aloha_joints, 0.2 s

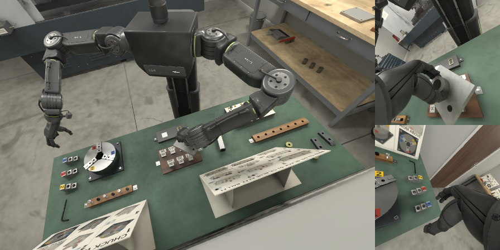R joints 6 89 -25 111 50 -48 59, 463 -461 151, 0 0 -100, 94 -34 0, 65, tips 13 0 104, 20 78 105, 5 78 105, -8 34 56, -18 33 50. L joints 87 53 -109 112 119 -60 -82, 370 140 139, 1 0 -100, 60 80 1, 32, tips 13 -17 104, 20 -61 105, 5 -61 105, -9 -36 47, -18 -35 42. Torso joints 833. Base. Camera 719 270 815, -53 -18 -83, -20 98 -8
[1.527, 0.922, -1.899, 1.961, 2.072, -1.050, -1.430, 0.40, 0.013, -0.017, 0.104, 0.020, -0.061, 0.105, 0.005, -0.061, 0.105, -0.009, -0.036, 0.047, -0.018, -0.035, 0.042, 0.105, 1.555, -0.434, 1.932, 0.866, -0.846, 1.026, 0.81, 0.013, 0.000, 0.104, 0.020, 0.078, 0.105, 0.005, 0.078, 0.105, -0.008, 0.034, 0.056, -0.018, 0.033, 0.050, 0.833, 0.000, 0.000, 0.000]

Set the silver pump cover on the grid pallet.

[1.542, 0.921, -1.904, 1.988, 2.087, -1.119, -1.504, 0.21, 0.015, -0.046, 0.094, 0.018, -0.047, 0.101, 0.005, -0.046, 0.099, -0.009, -0.036, 0.046, -0.018, -0.035, 0.042, 0.105, 1.556, -0.434, 1.932, 0.867, -0.846, 1.026, 0.81, 0.013, 0.000, 0.104, 0.020, 0.079, 0.105, 0.005, 0.078, 0.105, -0.008, 0.034, 0.056, -0.018, 0.033, 0.050, 0.833, 0.000, 0.000, 0.000]
